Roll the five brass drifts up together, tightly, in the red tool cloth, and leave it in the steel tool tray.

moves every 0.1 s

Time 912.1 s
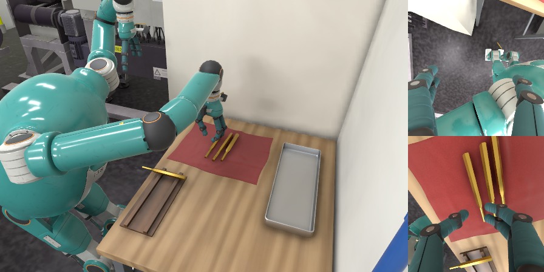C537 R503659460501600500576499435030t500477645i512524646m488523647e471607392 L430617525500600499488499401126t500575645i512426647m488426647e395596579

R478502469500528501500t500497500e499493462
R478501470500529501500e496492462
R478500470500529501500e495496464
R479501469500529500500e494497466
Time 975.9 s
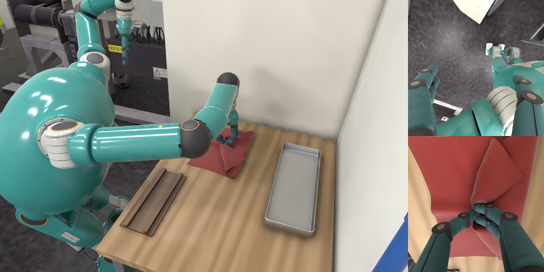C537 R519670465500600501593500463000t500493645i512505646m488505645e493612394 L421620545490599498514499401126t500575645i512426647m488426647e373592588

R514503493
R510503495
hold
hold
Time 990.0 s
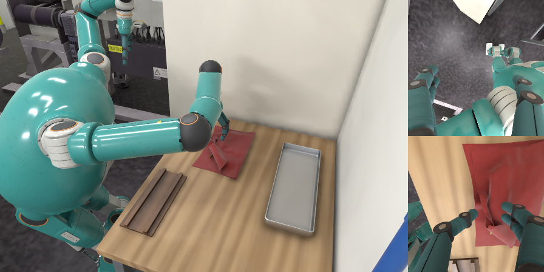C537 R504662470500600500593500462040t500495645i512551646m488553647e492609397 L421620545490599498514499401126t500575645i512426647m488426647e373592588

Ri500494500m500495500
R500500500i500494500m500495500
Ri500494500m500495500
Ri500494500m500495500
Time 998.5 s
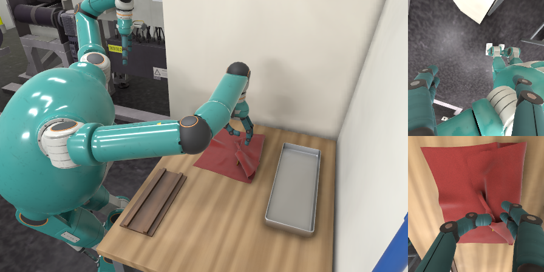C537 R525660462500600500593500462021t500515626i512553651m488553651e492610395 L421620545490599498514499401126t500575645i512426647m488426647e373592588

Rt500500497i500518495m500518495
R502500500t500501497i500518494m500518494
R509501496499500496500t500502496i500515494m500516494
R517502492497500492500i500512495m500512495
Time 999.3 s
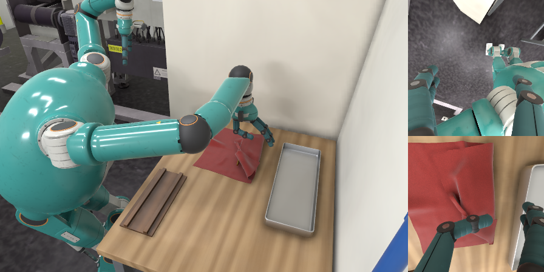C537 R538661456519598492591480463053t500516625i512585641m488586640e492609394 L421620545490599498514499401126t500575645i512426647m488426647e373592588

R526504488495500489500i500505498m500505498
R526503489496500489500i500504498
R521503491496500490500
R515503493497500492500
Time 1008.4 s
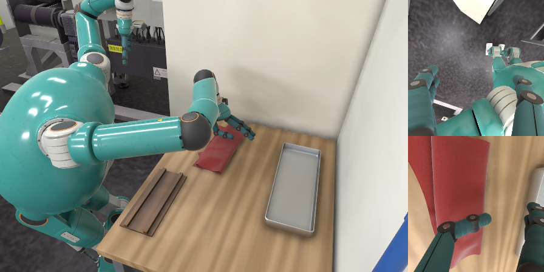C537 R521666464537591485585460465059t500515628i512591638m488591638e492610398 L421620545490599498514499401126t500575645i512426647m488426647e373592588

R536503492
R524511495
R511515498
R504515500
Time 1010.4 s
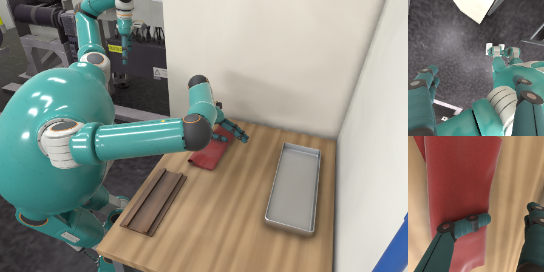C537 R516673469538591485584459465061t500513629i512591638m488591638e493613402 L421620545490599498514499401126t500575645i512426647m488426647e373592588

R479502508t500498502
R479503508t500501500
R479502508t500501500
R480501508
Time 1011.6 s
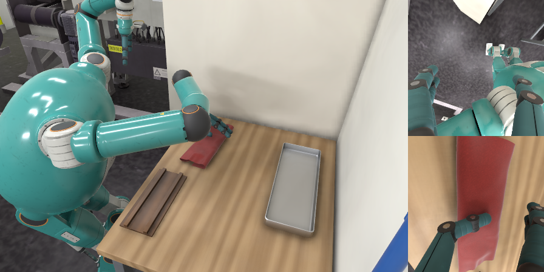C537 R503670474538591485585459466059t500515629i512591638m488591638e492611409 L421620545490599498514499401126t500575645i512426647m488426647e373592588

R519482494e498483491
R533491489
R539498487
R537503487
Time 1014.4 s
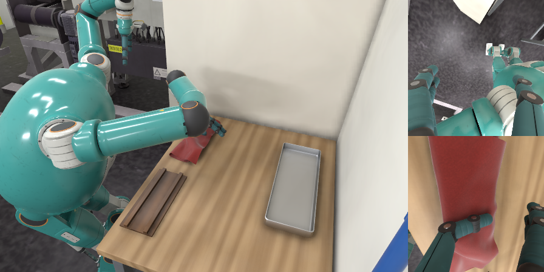C537 R496673478538591485585460465058t500516627i512591638m488591638e492611414 L421620545490599498514499401126t500575645i512426647m488426647e374592588

R480501507
R481501507
R482501507
R483501507
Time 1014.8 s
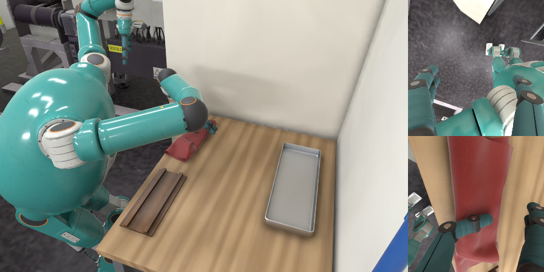C537 R488673481537591485585460465057t500517627i512591638m488591638e491611419 L421620545490599498514499401126t500575645i512426647m488426647e374592588

R490501504
R496502501
hold
hold
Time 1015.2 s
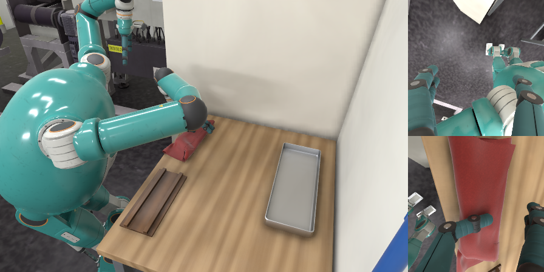C537 R487673482537592485585460465057t500517627i512591638m488591638e490611421 L421620545490599498514499401126t500575645i512426647m488426647e374592588

hold
R499490500t500475514i500477508m500477508e497487502
R499479500t500418516i500463509m500462509e495474500
R501476498502500503500t500413511i500473506m500473506e497477492
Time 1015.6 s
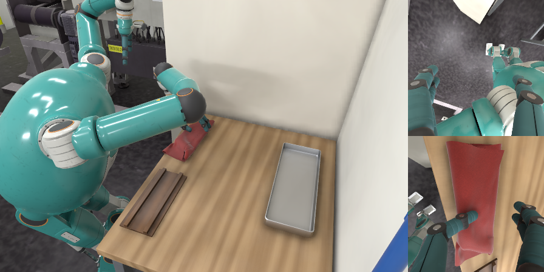C537 R487667482537592485585460465065t500483643i512566646m488565647e489605421 L421620545490599498514499401126t500575645i512426647m488426647e374592588

R502482496503500508500t500438504m500487501
R502493495503500511500t500451495i500499500
R504499494503500511500t500470492
R504494495505500510500t500497499
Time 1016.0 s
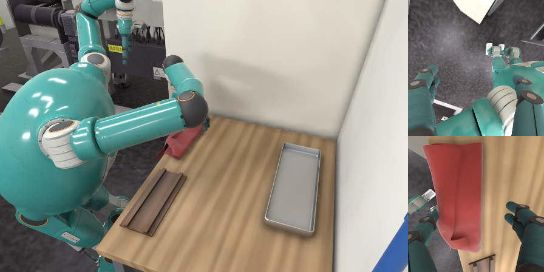C537 R488663480522597491590476463120t500423640i512560646m488560646e490603413 L421620545490599498514499401126t500575645i512426647m488426647e373592588

R504494494505500511500t500511504
R505494494504500511500t500515505
R505495495504500511500t500510503
R504496495504500510500
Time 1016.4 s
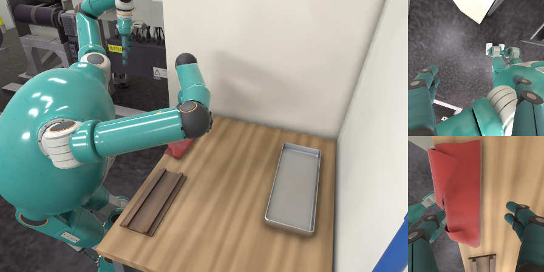C537 R489660478506600497592493462106t500437645i512560646m488560646e492606406 L421620545490599498514499401126t500575645i512426647m488426647e373592588

R503496496504500508500t500502501
R501497498502500505500
hold
R500501500
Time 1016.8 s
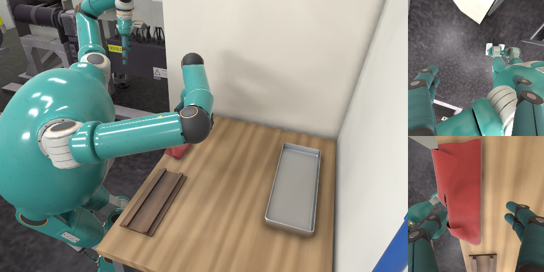C537 R490659477500600500593500462104t500439646i512560646m488560646e492608402 L421620545490599498514499401126t500575645i512426647m488426647e373592588

hold
hold
hold
hold
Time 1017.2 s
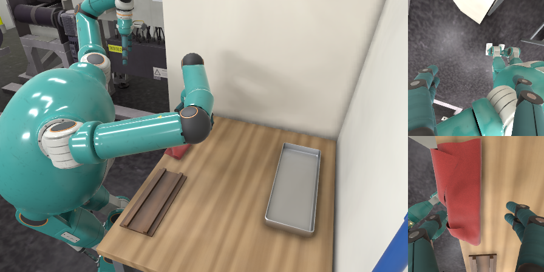C537 R490659477500600500592500462104t500439646i512560646m488560646e492608402 L421620545490599498514499401126t500575645i512426647m488426647e373592588

hold
hold
hold
hold
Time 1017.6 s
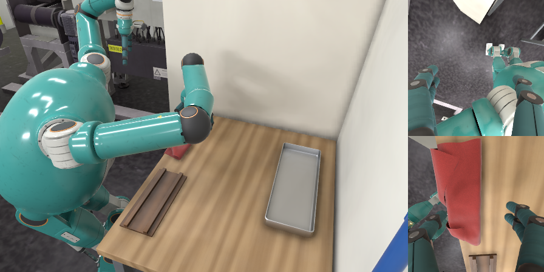C537 R490659477500600500592500462104t500439646i512560646m488560646e492608403 L421620545490599498514499401126t500575645i512426647m488426647e374592588

R493499503498500495500
R486498507496500490500
R482496509495500487500
R481496509495500487500
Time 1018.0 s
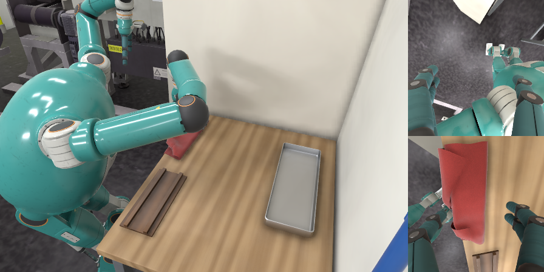C537 R484658480515599494591484463104t500439646i512560646m488560646e491604409 L421620545490599498514499401126t500575645i512426647m488426647e374592588

R482497508495500487500
R482499508495500487500
R485506508495500489500e490484525
R489514506496500492500e489485523
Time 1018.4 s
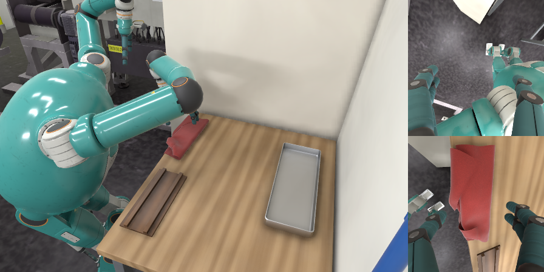C537 R478659483531594487587467464104t500439646i512560647m488560646e487597421 L421620545490599498514499401126t500575645i512426647m488426647e374592588

R494518503498500496500e495496513
R499519501e500504505
R501517499e502508502
R501514499
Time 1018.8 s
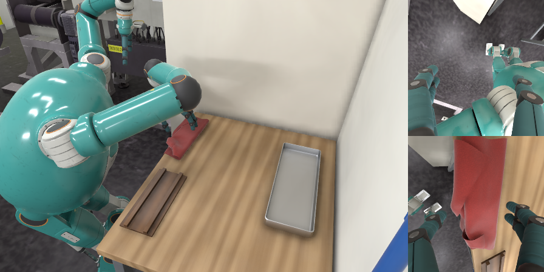C537 R477667483534593486586463465104t500439646i512560647m488560646e486597424 L421620545490599498514499401126t500575645i512426647m488426647e374592588

R500508500
hold
R500501500
hold
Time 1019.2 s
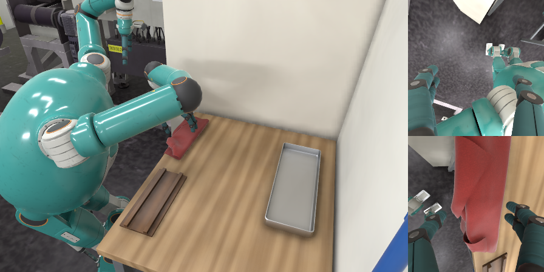C537 R477669483534593486586463465104t500439646i512560647m488560646e487599425 L421620545490599498514499401126t500575645i512426647m488426647e374592588

R501500500
R505499498
R509499496
R512499495
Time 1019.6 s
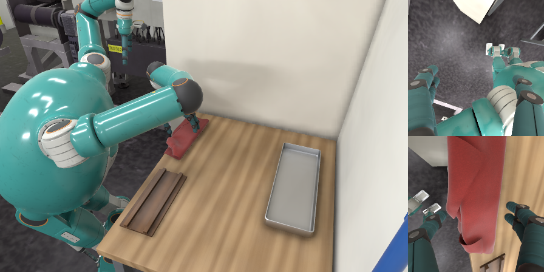C537 R479668482534593486586463465104t500439646i512560647m488560646e487599423 L421620545490599498514499401126t500575645i512426647m488426647e374592588

R513498495
R512497495501500501500
R512496495502500504500
R511497495503500507500
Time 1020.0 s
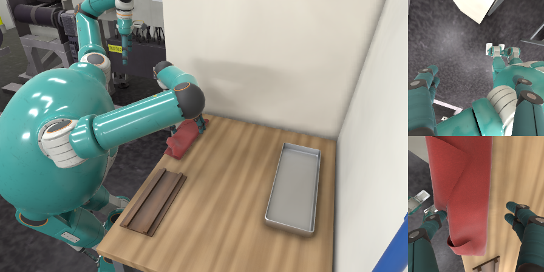C537 R485667480530595488588467464104t500439646i512560647m488560646e489599417 L421620545490599498514499401126t500575645i512426647m488426647e374592588

R511499495503500508500
R511501496504500509500
R511503496504500510500
R512504495504500509500t500502500
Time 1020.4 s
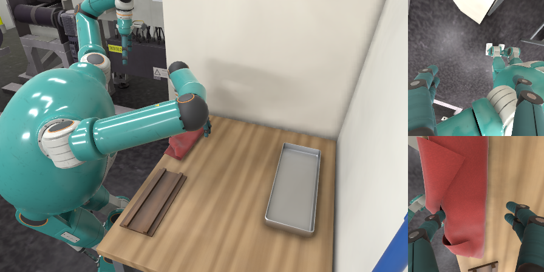C537 R488668479518598493591480463106t500437645i512560647m488560646e491603409 L421620545490599498514499401126t500575645i512426647m488426647e373592588

R512505494503500508500
R513505495503500508500
R511505495503500507500
R507503497502500504500t500504501
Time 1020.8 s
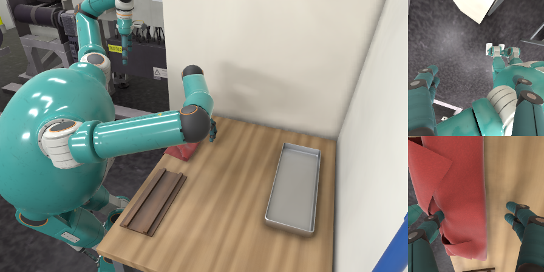C537 R493670476505600498593495462107t500436645i512560647m488560646e492607403 L421620545490599498514499401126t500575645i512426647m488426647e373592588

Rt500505501
R501501500t500506501
Rt500506501
Rt500507501
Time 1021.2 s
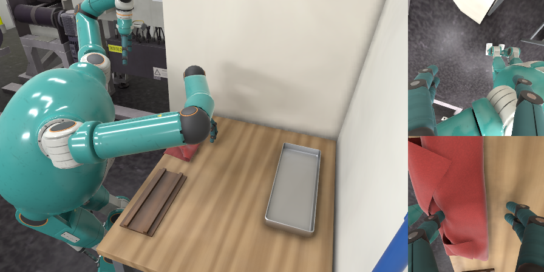C537 R494670476504600499593496463106t500437645i512560647m488560646e492608402 L421620545490599498514499401126t500575645i512426647m488426647e374592588

hold
hold
Rt500506502
hold
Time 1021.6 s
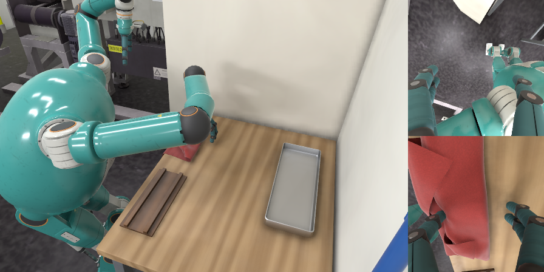C537 R494670476504600499593496463104t500439645i512560647m488560646e492608402 L421620545490599498514499401126t500575645i512426647m488426647e374592588

Rt500503501i500496500m500496500
R504501499t500501500i500488500m500488500
R507502497500500501500t500500499i500488500m500488500
R508502496t500506501i500498501m500498501
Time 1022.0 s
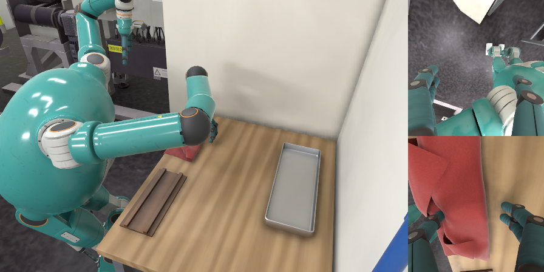C537 R495670476503600499593497463098t500436645i512551646m488551646e492608401 L421620545490599498514499401126t500575645i512426647m488426647e374592588

R509502496501501501500t500518502i500495501m500494501
R510502496501501501500t500529501i500488500m500487500
R511502496500500501500t500535499i500480499m500480499
R512501495500500501500t500529497i500482498m500482498
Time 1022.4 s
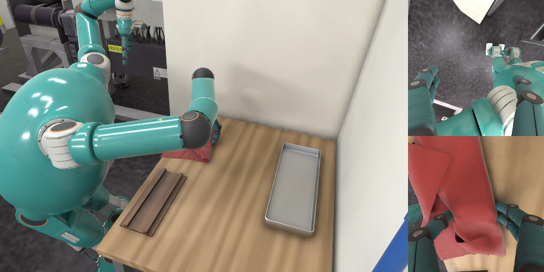C537 R499670474501600500593499463074t500452646i512542647m488545647e492610399 L421620545490599498514499401126t500575645i512426647m488426647e374592588

R513501495t500521497i500489498m500484498
R514502494t500515498i500493499m500489499
R515502494t500512499i500495500m500491500
R515502493t500511500i500496500
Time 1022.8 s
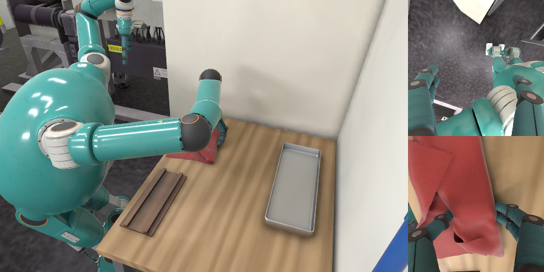C537 R505670472500600500593500463074t500452646i512541647m488544647e493610398 L421620545490599498514499401126t500575645i512426647m488426647e374592588

R515501493t500509500i500498500m500494500
R514501494t500507500i500499500m500495500
R513501495t500506500i500501500m500496500
R509501496t500505500
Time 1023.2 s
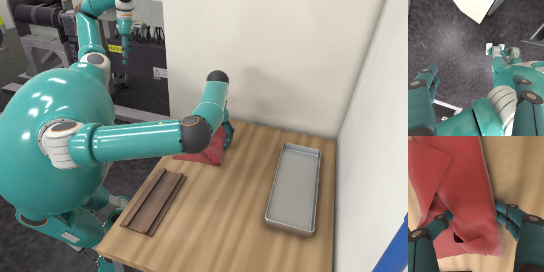C537 R510670470500600500593500462074t500451646i512541647m488544647e493611396 L421620545490599498514499401126t500575645i512426647m488426647e374592588

Rt500505500m500497500
Rt500504500i500501500
hold
Rm500498500
R500501500t500503500i500502500m500499500
R499500501t500501500i500505500m500503500
R499498501t500499500i500508500m500505500
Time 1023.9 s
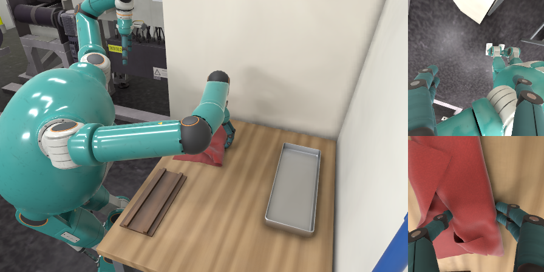C537 R511670469500600500593500462076t500450645i512543647m488544647e493611396 L421620545490599498514499401126t500575645i512426647m488426647e374592588

R499497501t500498500m500506500
R499489501m500504500
R498481501
R493476501500498500500
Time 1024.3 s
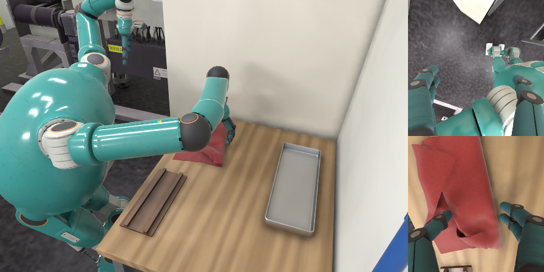C537 R510667470500600500593500462084t500449645i512549647m488550647e492609397 L421620545490599498514499401126t500575645i512426647m488426647e374592588

R485474503500496500500e497484502
R475482505500494501500e497486500
R468494506500492501500
R466501506500492500500
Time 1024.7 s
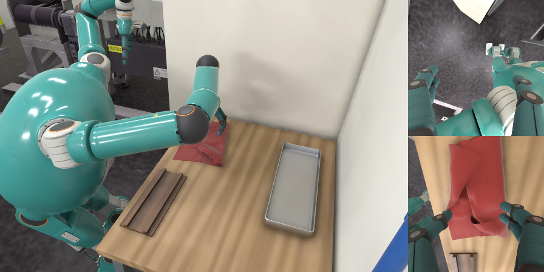C537 R500658471500600500596500471084t500449645i512550647m488550647e491603397 L421620545490599498514499401126t500575645i512426647m488426647e373592588

R466500507500491500500
R470500506500492500500
R477500505500495500500
R487500503500497501500
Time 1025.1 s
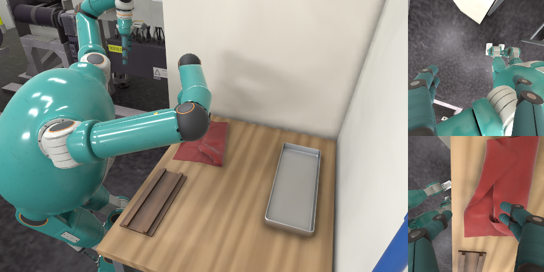C537 R487658474501600500598499481084t500449645i512550647m488550647e491603399 L421620545490599498514499401126t500575645i512426647m488426647e373592588

R496500501
hold
hold
R497504497500503500500t500510500i500492500m500493500
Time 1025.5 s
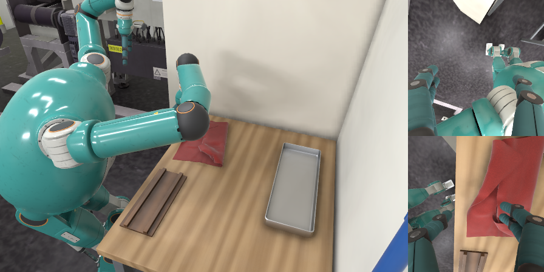C537 R486658474500600500598500482084t500449645i512550647m488550647e491603399 L421620545490599498514499401126t500575645i512426647m488426647e373592588

R494508493500505500500t500514500i500488500m500489500
R493510492500506500500i500488500m500489500
R492511492500506500500i500488500m500488500
R492511492500505500500t500508500i500488500m500488500
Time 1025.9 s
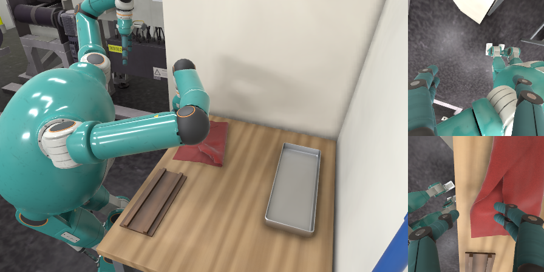C537 R483662471500600500597500474059t500462645i512538647m488539647e491604396 L421620545490599498514499401126t500575645i512426647m488426647e373592588

R494511494500505500500t500501500i500499500m500499500
R496511496t500508499i500495499m500495499
R497511498500502500500t500503500i500496500m500496500
R498511499t500505500
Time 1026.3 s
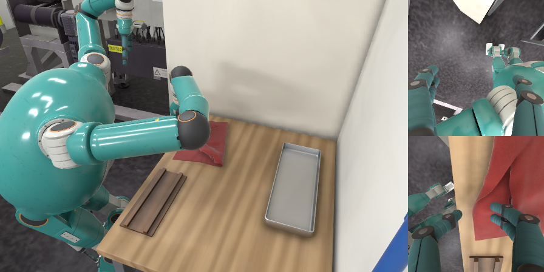C537 R481666469500600500595500469049t500467645i512532646m488533647e492606395 L421620545490599498514499401126t500575645i512426647m488426647e373592588

R499510500t500503500i500498500m500497500
R499509500t500513497i500491498m500491498
R500507500t500503499i500497499m500496499
R500504500t500499500i500500501m500499500e500499500
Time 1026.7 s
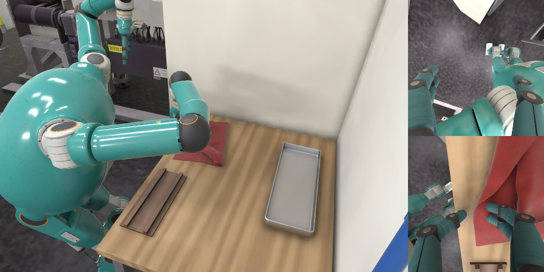C537 R480671469500600500595500469034t500475644i512526646m488526646e492609395 L421620545490599498514499401126t500575645i512426647m488426647e373592588

Rt500495502i500504501m500503501
Rm500504501
Ri500504501
hold
Rt500499500i500503501m500503501
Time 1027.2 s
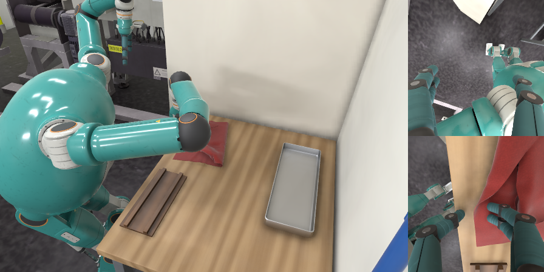C537 R480671469500600501595500469039t500472646i512527646m488527646e492608395 L421620545490599498514499401126t500575645i512426647m488426647e374593588

Rt500502500i500501501m500501501
Rt500505500i500496500m500496500
R502501499
R503501499t500505500i500495500m500495500
R503501499t500505500i500495500m500495500
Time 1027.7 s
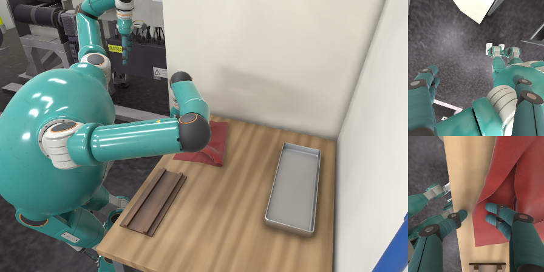C537 R481671469500600500595500469030t500477645i512523646m488524646e492608395 L421620545490599498514499401126t500575645i512426647m488426647e374593588

R503501499t500505500i500496500m500496500
R503501499t500505500i500495500m500496500
R503501499t500505500i500496500m500496500
R503501499t500505500i500496500m500496500
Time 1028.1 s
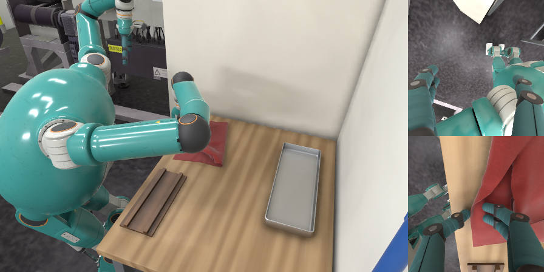C537 R482671469500600501595500469019t500482645i512518646m488519646e492608394 L421620545490599498514499401126t500575645i512426647m488426647e374593588

R503501499t500505500i500496500m500496500
R503502499t500505500i500496500m500496500
R503502498t500505500i500496500m500496500
R503501498t500505500i500496500m500496500
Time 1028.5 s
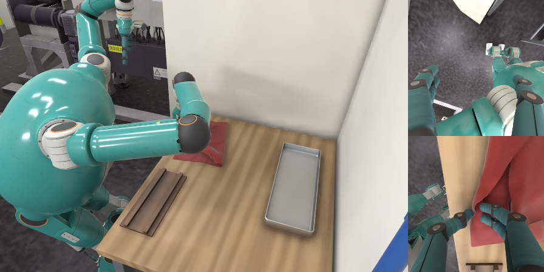C537 R483671468500600501595500469010t500487646i512514646m488515646e492608393 L421620545490599498514499401126t500575645i512426647m488426647e374593588

R503501498t500505500i500496500m500496500
R503502499t500505500i500496500m500496500
R503502499t500505500i500496500m500496500
Rt500505500i500496500m500496500
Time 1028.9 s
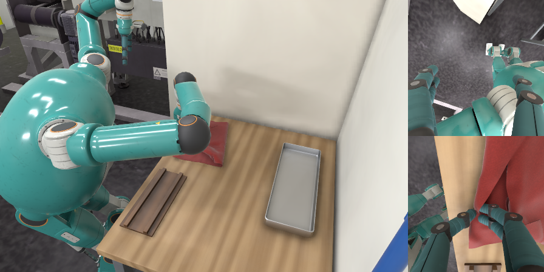C537 R484671468500600501595500469000t500493646i512510646m488510646e492608393 L421620545490599498514499401126t500575645i512426647m488426647e374593588

Rt500505500i500496500m500496500
Rt500505500i500496500m500496500
Rt500505500i500495500m500496500
Ri500494500m500496500
